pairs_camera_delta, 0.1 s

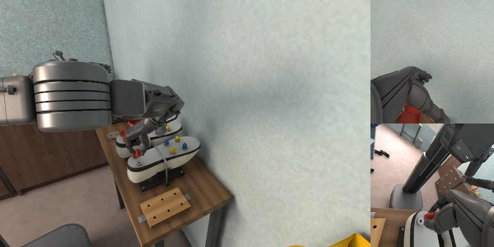R -150 92 646, -3 85 52, -100 -6 4, 5, tips 13 27 104, 14 51 105, 5 37 53, -8 34 48, -18 34 43. L -378 -240 912, 92 29 -24, -36 46 -81, 81, tips 13 10 103, 18 -89 104, 3 -89 105, -11 -90 102, -24 -88 86. Base. Camera 592, 3 -85 -53

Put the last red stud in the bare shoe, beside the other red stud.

R: position x=-1 y=+2 z=+3 rotation rx=+0.4 ry=-0.2 rz=-0.2 grip=-5 thumb thumb_x=+2 thumb_y=+9 thumb_z=-2 index index_x=+1 index_y=-9 index_z=-3 middle middle_x=+0 middle_y=+0 middle_z=-1 ring ring_x=-1 ring_y=+1 ring_z=-1 little little_x=+0 little_y=+1 little_z=-1 | L: position x=+0 y=+0 z=+0 rotation rx=+0.1 ry=+0.1 rz=+0.0 | base forward=+0 left=+0 turn_left=+0.0
